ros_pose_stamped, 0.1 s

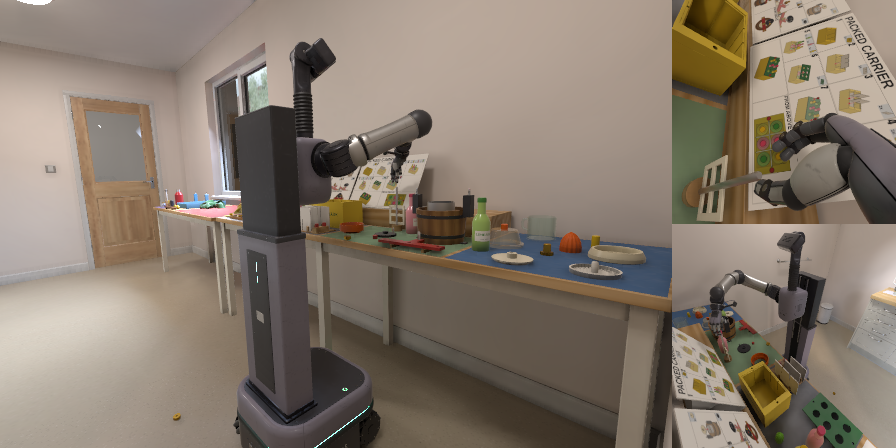R 553 -6 975, 0 1 -100, 62 78 1, 32, tips 13 17 105, 20 61 105, 6 62 106, -9 34 56. Base. Camera -633 -916 998, 66 74 -15, 74 -67 -3
pose: {position: {x: 0.5534, y: -0.0063, z: 0.9746}, orientation: {x: -0.330, y: -0.944, z: -0.004, w: 0.001}}
gripper: {position: 0.0319}
thumb: {thumb_x: 0.0127, thumb_y: 0.0170, thumb_z: 0.1048}
index: {index_x: 0.0201, index_y: 0.0614, index_z: 0.1054}
middle: {middle_x: 0.0055, middle_y: 0.0615, middle_z: 0.1055}
ring: {ring_x: -0.0086, ring_y: 0.0339, ring_z: 0.0556}
base: {forward: 0.0000, left: 0.0000, turn_left: 0.000}

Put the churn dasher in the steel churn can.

pose: {position: {x: 0.5570, y: -0.0086, z: 0.9759}, orientation: {x: -0.341, y: -0.940, z: -0.002, w: 0.000}}
gripper: {position: 0.0320}
thumb: {thumb_x: 0.0128, thumb_y: 0.0167, thumb_z: 0.1048}
index: {index_x: 0.0201, index_y: 0.0610, index_z: 0.1054}
middle: {middle_x: 0.0055, middle_y: 0.0619, middle_z: 0.1055}
ring: {ring_x: -0.0086, ring_y: 0.0339, ring_z: 0.0557}
base: {forward: -0.0001, left: -0.0001, turn_left: 0.000}
